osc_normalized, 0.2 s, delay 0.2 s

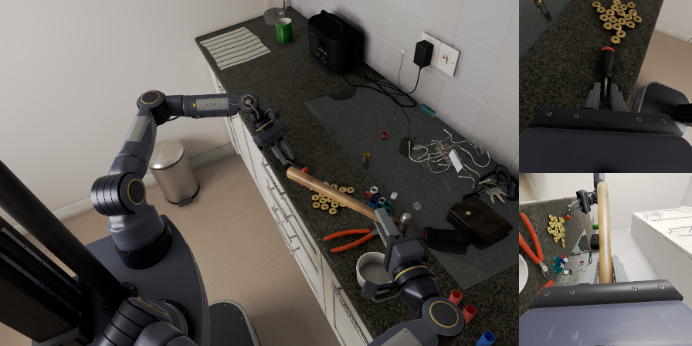R 607 -199 200, 18 98 0, 0 0 100, 24. L 566 244 17, 23 -66 -72, -94 -33 0, 18. Camera 307 -559 844, 13 68 -72, 92 -35 -17

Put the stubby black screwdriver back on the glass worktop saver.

[0.000, 0.000, 0.000, 0.000, 0.000, 0.000, 1.00, 0.000, 0.000, 0.000, 0.000, 0.000, 0.000, 1.00]
